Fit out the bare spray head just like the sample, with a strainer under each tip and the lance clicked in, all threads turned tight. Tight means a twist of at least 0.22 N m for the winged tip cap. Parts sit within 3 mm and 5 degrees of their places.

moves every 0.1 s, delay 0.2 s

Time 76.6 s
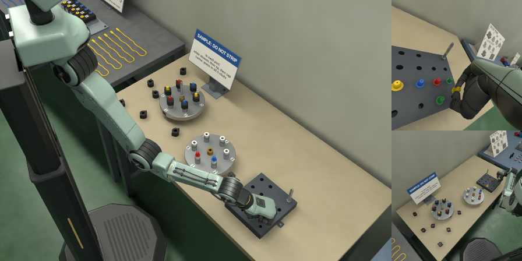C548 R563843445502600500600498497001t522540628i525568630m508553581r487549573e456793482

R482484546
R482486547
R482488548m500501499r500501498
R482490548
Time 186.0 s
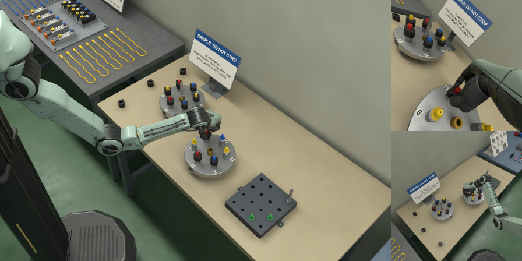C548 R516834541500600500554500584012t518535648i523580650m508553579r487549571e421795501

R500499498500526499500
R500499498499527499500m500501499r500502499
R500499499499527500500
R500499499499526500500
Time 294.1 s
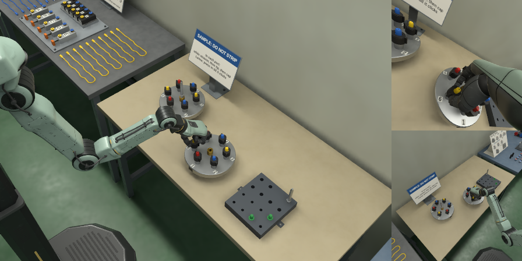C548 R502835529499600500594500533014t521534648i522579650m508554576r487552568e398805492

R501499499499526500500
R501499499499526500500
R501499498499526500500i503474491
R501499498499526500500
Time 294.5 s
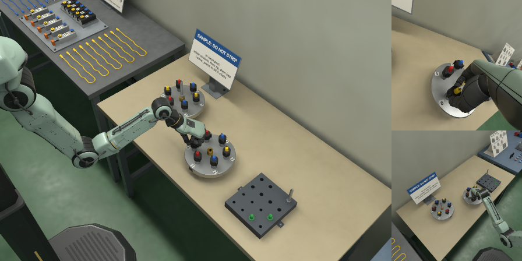C548 R502835529500600501600500493014t520533648i522578650m508554576r487552568e396805495

R501499498499526500500
R501499498499526501500
R500499497499527501500t508529491i502476491
R500499497499527500500
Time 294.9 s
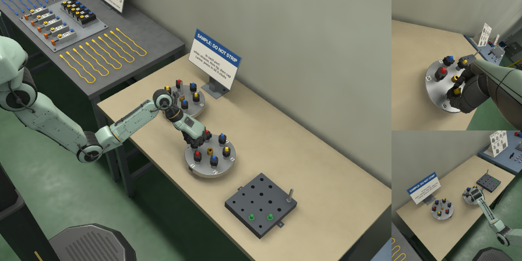C548 R503835530501600501590500456014t517532648i523577650m508554576r487552568e400803500

R500499497499527501500
R499499497500527501500t512530490
R499499497499525501500
R500499498499519501500t515530491
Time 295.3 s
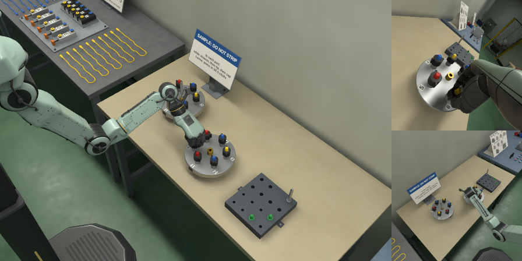C548 R503835530501600500565500424014t513532648i522577649m508554576r487552568e407798507

R500499498499513501500
R499499498500510501500t518531490i502478492
R499499497500510501500
R500500499500499500500
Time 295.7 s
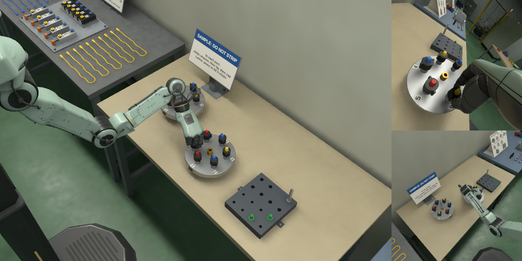C548 R503835529501600500542500409014t511532648i522576649m508554576r487552568e413794511

Rt520531490
hold
hold
hold
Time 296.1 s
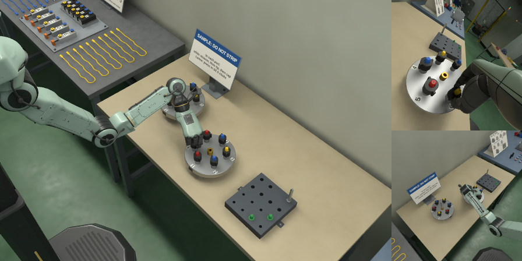C548 R503835529502600501541500409015t513532648i522577649m508554576r487552568e413794511

R500500500500500500500t520532490i502479493
hold
hold
Rt521532489
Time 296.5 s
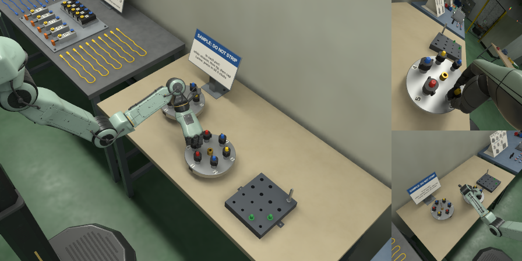C548 R503835530502600501542500409015t513532648i522577649m508554576r487552568e413794511

Rt515529491i502480493
Rt509513498i500491498
Rt500499500i501500500
Ri500501500
hold
Rt502500500i499501500
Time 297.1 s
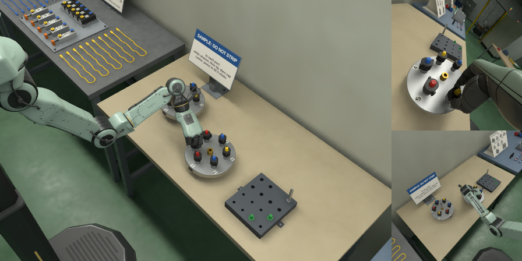C548 R503835530502600501542500409017t512530648i522578650m508554576r487552568e413794511

Rt502499500i499502500
Rt503495500i499507500m500499502r500499502
Rt506494500i498510500m500499507r500498506
Rt508495500i498511500r500497508
Rt508498501m500500507r500498508
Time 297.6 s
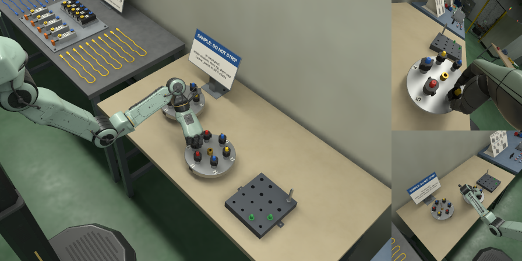C548 R503835530502600501542500409020t513528648i521579649m508554576r487552568e413794511

R500496500t506498501m500500507r500499506
R501490500500501500500i500499501
R502480498500499501500
R503471496500494501500t498502500i500498500m500500502r500500501
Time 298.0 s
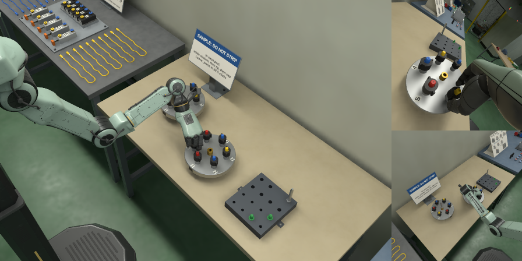C548 R503834529502600501542500409030t521522649i519590649m508553586r487549578e413794511

R508471491499489500500t497502500m500500501
R514477484499485500500t497502500
R518485480500482501500
R519492478500482501500
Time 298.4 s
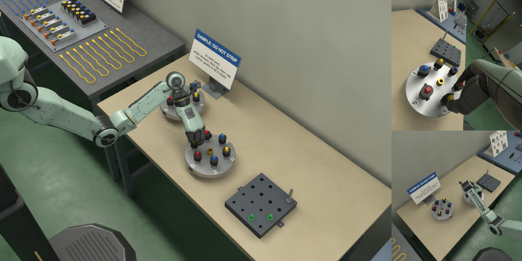C548 R504823527501600500549500413029t521522649i519589650m508552589r487549579e414793511

R519497478500483500500
R519501478500482499500
R518506478500482499500
R518510478500483500500
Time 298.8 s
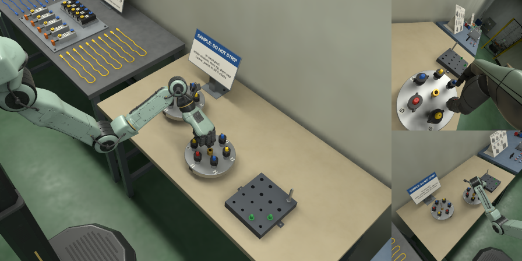C548 R512819518499600500571501429028t520523649i519589650m508552589r487549580e416794504

R517515480500484500500
R515521483500486499500
R509523489500491499500
R502521496500496499500
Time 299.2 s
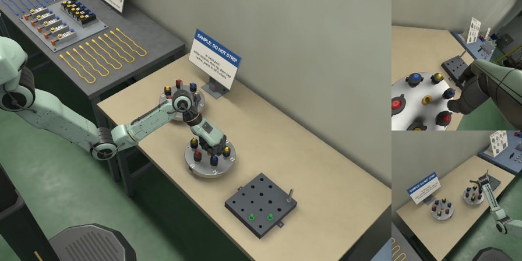C548 R520823508499600500587501451028t520523649i519589650m508552589r487549580e415796497

R499518500
R499514501
R500509500
hold
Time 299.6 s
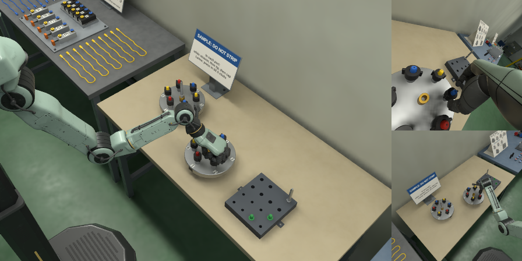C548 R523832505499600499591500459028t520523649i519589650m508552589r487549580e413798494

hold
hold
hold
hold
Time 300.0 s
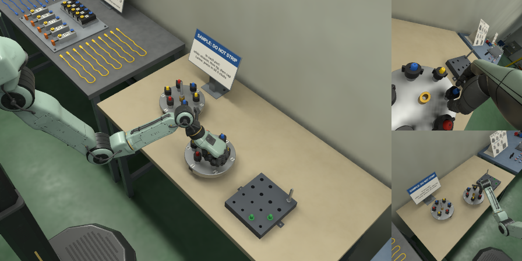C548 R523834505500600499591500458028t520523649i519589650m508552589r487549580e412798494

hold
hold
R500499500
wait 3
Rt500503500i500498500
Rt500506500i501495500
Rt500509500i501492501
Rt500511500i501490501
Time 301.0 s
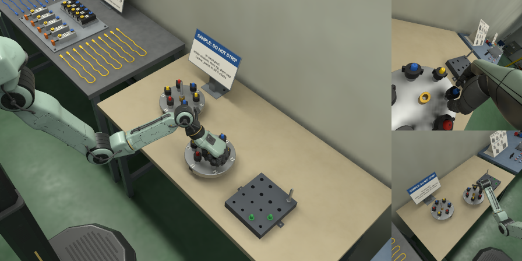C548 R523834505500600499591500458027t520524649i519588650m508552589r487549580e412798494

Rt500504500i501489500
Rt500504498i500497498
Rt501515495i501489495m500500497r500500497
Rt502526492i503479492m500500496r500500496
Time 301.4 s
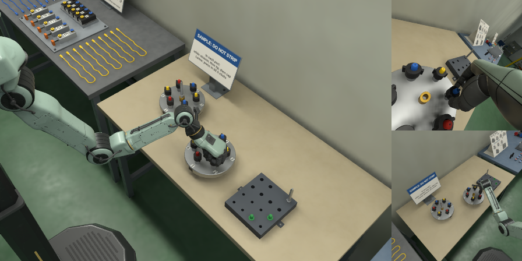C548 R522834505500600499591500458016t520531650i521579651m508552589r487549580e412798494

R500499499500503500500t503530490i504475491
R500498499500511500500t503530490i504474491m500500496r500500497
R501499500500518500500m500500496r500500497
R501499500500520500500m500500496r500500497
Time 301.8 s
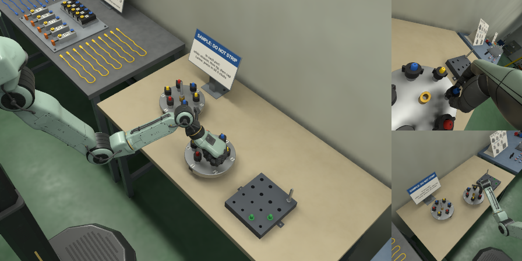C548 R522834505499600499590500457014t519532648i521578649m508553586r487549576e412798494

R500498499500521500500t507530490m500500496r500501497
R500498499500521500500t509530491m500500496r500501497
R499498499499521500500t512530491i504476492r500501497
R498498498499522501500m500500497r500501497
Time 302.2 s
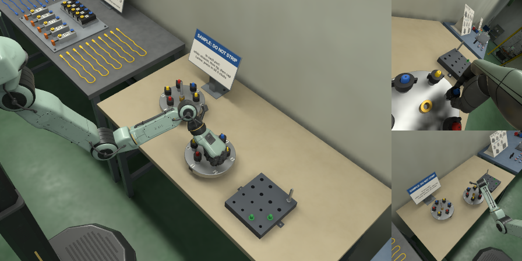C548 R523834505500600500574500433013t513532648i521576649m508553581r487549572e417795498

R498498498500520501500t516530491i504477492m500501497r500501497
R498499498500515501500
R498499498500511501500t518531490m500501499r500501499
R499499498500509501500
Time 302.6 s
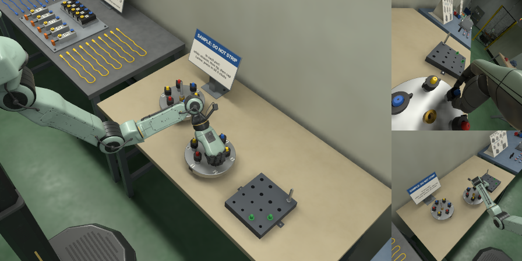C548 R523834505500600500551500414013t510532648i523576649m508553577r487551569e423790502

R499499499500508501500t519531490
R499499499500509500500
R499499498500509500500t521531490
R499499498500509501500
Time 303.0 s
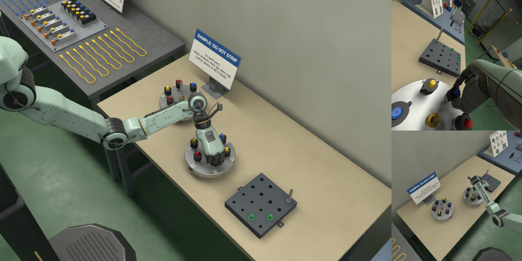C548 R523834505500600499541499409013t510532648i524576649m508554576r487551568e426788503

R499499499501509501500t522532489
R499499499501509501500t523532489
R500500499500498500500
hold
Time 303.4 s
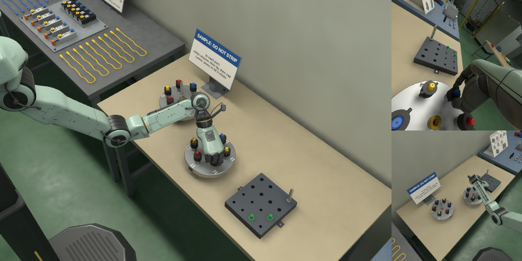C548 R522834505500600499531499405013t510532648i524576649m508554576r487551568e428786505

hold
hold
hold
R500500500500500500500
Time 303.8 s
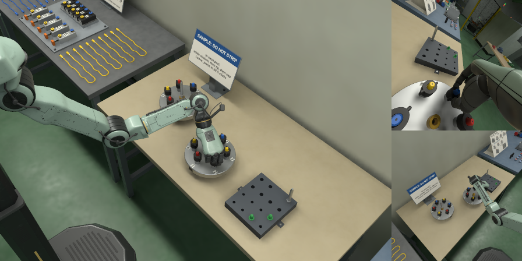C548 R522834505500600499534499406014t512532648i524576649m508554576r487551568e427786504

hold
hold
hold
R500500500500500500500
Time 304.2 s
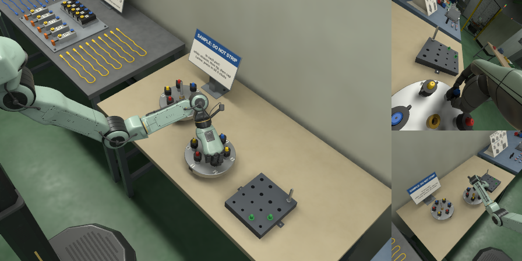C548 R522834505500600499535499406014t513532648i524576649m508554576r487551568e427787504

hold
hold
hold
R500500500500500500500
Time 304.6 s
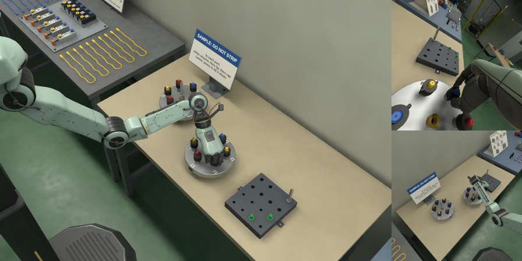C548 R522834505500600499537499407014t513532648i524576649m508554576r487551568e426787504

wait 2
Rt521532489
Rt517530490
Rt510515497i500489497
Rt500499500i500500501
Ri500501500
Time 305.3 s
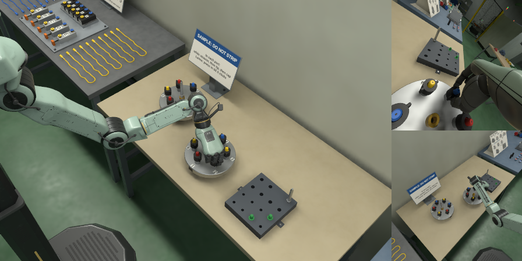C548 R522834505500600499538499408014t514532648i524576650m508554576r487551568e426788504

hold
Rt502500500i500501499
Rt502499500i500502500
Rt503495500i499506500m500500501r500499501
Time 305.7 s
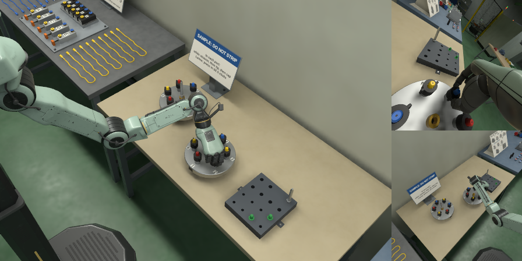C548 R522834505500600499537499407017t512530648i524578650m508554576r487551568e426787504

Rt506493500i498510500m500499506r500498506
Rt506495500i497512500m500500507r500497508
Rt504501500i494508500m500499512r500498510
R500497500500502500500t502506501i497497501r500499507
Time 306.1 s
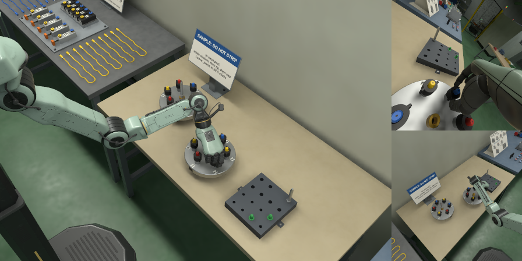C548 R522834505500600499537499407026t517525648i523585650m508553579r487550571e426787504

R501491500500504500500i499490501
R503483500t501500500i502488500
R505474499500498500500t502505499i501497499
R512471499500492500500t502513497i501492497m500500498r500501498
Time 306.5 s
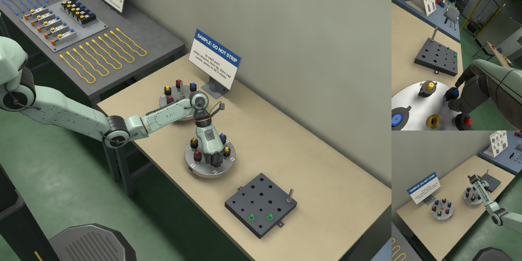C548 R522832505500600499533499406024t518526649i520585651m508552589r487548580e427787504

R521476498500486501500t501517497i501490497m500499496r500500496
R527484496500483501500t501514498i501490498
R529493494501483500500t500494502i499504502m499500502r500500502
R527499490501483499500t499493503i499505503
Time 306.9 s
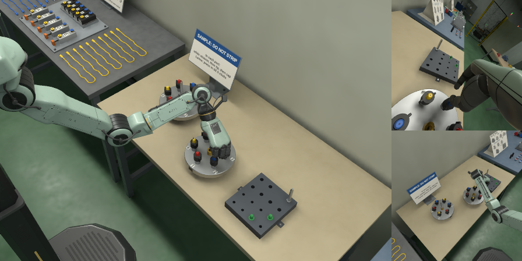C548 R529821504500600499547499412004t520540646i521573648m508552587r487549577e431784504

R524502485500483499500t500501500i500498500m500501502r500500502
R521504481500483499500t502518495i503483495m500500497r500500497
R517506477501483499500t500499500i500501500m500500501r500500501
R513508473501484499500m500500502
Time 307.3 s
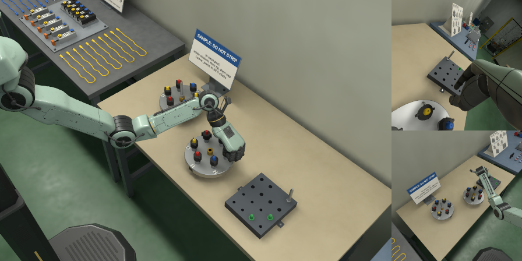C548 R541821499499600499569500427005t520538648i521574649m508552588r487549579e435781500

R511508471501486499500
R507507476500490499500
R503506484500494499500
R501503493500497500500
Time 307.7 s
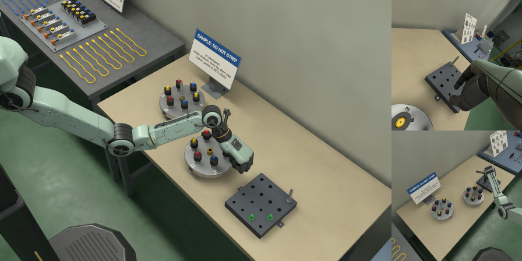C548 R546824487500600500583500445010t520535648i521576650m508552590r487549580e435783491

R500501498
hold
hold
hold
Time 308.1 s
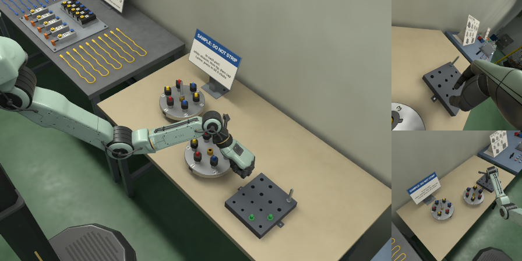C548 R547825484500600499585500448011t520535648i521577650m508552590r487549580e434783489

B504500498
B514500493
B527500487
B538499483
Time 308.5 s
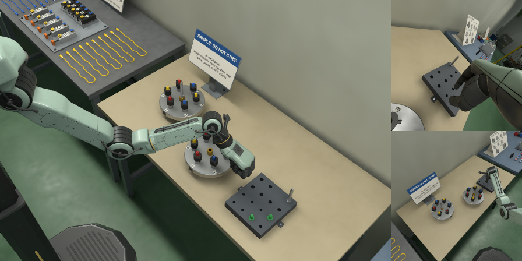C548 R547824483500600499585500447011t520535648i521577650m508552590r487549580e435784489

B546499479
R502502500500500500500 B551499478
B552499477
R499499499 B548499477
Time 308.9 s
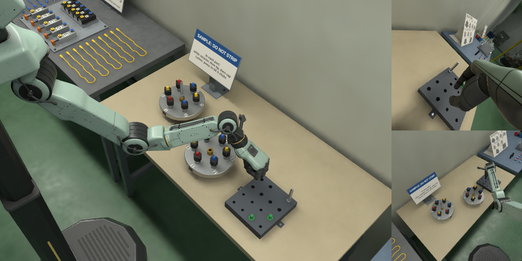C548 R563825483500600499582500442011t520535648i521577650m508552590r487549580e448784493

B541499480
B532500485
R498499500 B520500491
hold
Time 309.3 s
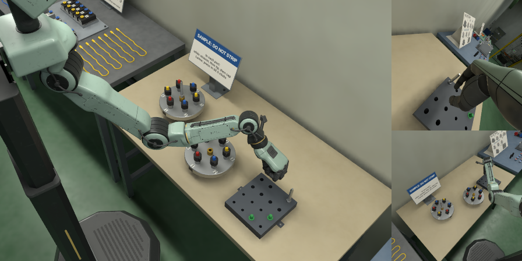C548 R579825480500600499578500437011t520535648i521577650m508552590r487549580e466784499

R497497499
hold
hold
hold
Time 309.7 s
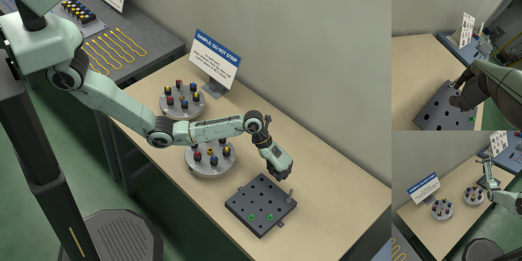C548 R581825480500600499577500436011t520535648i521577650m508552590r487549580e471784500

hold
hold
hold
R502498496500498500500
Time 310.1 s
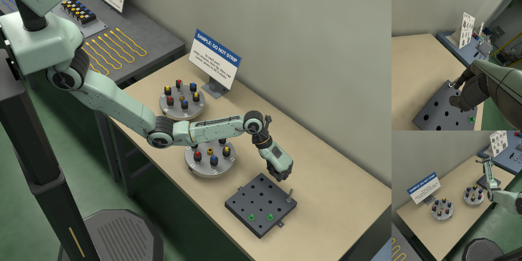C548 R582825480500600499577500436011t520535648i521577650m508552590r487549580e471784500

R508498493500495500500
R514498488500489500500
R517497483500485500500
R518497481501483499500
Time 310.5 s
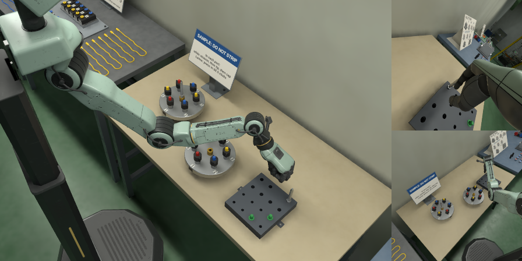C548 R584824478500600499581500441011t520535648i521577650m508552590r487549580e472783499

R518498482501482499500
R518502482500482499500
R517506483500483499500
R511512488500488499500
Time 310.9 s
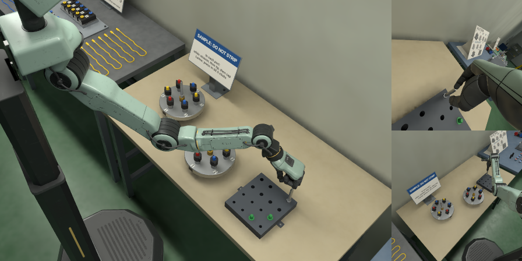C548 R592824469500600500593500464011t520535648i521577650m508552590r487549580e477777492

R505515494500493499500
R501516498
R500515500501499499500
R500513501
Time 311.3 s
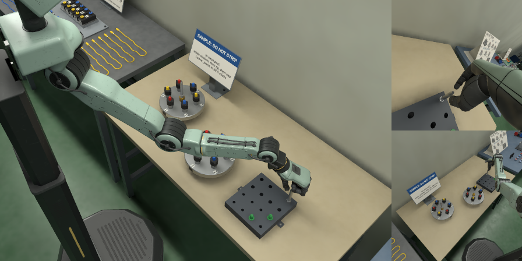C548 R596829465500600500598500480011t520535648i521577650m508552590r487549580e481770486

R500511500500500500500
hold
R500501501
hold
